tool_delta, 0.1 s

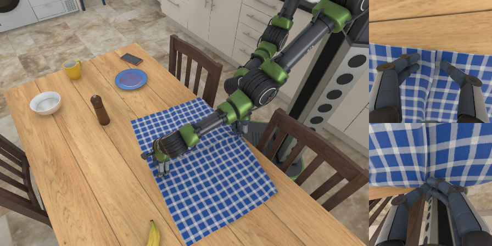R 253 853 654, 3 100 -8, -45 8 89, 0, tips 0 -8 145, 12 2 147, -12 3 146. L -109 858 469, -20 97 -15, -46 4 89, 39, tips 0 28 145, 12 -28 146, -12 -29 146. Camera 1640, 0 77 64, 100 0 0

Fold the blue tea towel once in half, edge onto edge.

R500500500t500525486i500479489m500482490 L498500506500500500505t500505501i500499501m500499501
